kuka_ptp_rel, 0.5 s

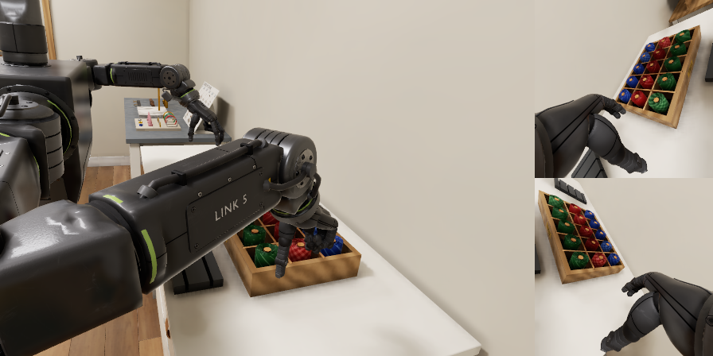R joints 88 92 -82 126 90 -57 5, 426 -317 192, 1 0 -100, 86 51 1, 75, tips 12 -4 104, 20 83 106, 6 83 105, -8 34 55, -18 33 50. L joints 95 93 -90 128 90 -57 6, 415 314 191, 0 0 -100, -86 51 0, 74, tips 13 4 104, 20 -83 105, 5 -83 105, -8 -34 56, -18 -33 50. Torso joints 722. Base. Camera 199 -705 488, 36 86 -36, 93 -36 9

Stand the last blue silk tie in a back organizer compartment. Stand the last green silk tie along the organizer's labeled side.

R: PTP_REL {A1 -0.24, A2 0.85, A3 0.31, A4 0.24, A5 0.52, A6 0.02, A7 -0.71}
R: GRIP(74.8)
L: PTP_REL {A1 -0.23, A2 0.55, A3 0.41, A4 -0.31, A5 0.83, A6 0.00, A7 -1.05}
L: GRIP(74.2)
